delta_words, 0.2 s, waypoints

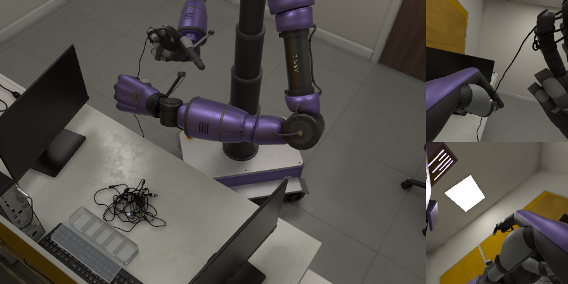R -103 1092 1317, 25 -34 -91, -75 -66 4, 168, tips 26 -18 216, 41 176 220, 11 184 219, -17 70 115, -37 68 105. L -290 1269 1332, -10 59 80, 96 28 -8, 0, tips 13 -86 213, 33 -80 217, 12 -79 110, -18 -75 98, -39 -73 89. Camera 2286, 1 78 63, 100 -2 0

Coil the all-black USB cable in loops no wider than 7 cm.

R right 0 tipaway 0t500500500i502489504m497505499r500499500l500500499 L left 1 away 1 tipaway 0t515485494i501516493m500501500r500500499l501499500
